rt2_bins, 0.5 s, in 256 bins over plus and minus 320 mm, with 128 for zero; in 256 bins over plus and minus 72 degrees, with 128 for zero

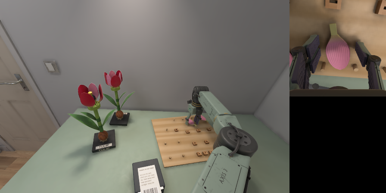R 879 -169 28, -2 0 -100, -47 88 1, 66. Base. Head 14 31. Camera 243 21 591, 83 21 -52, 24 -97 0

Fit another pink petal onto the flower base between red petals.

0 131 129 128 128 131 140 114 128 128 128 128 128
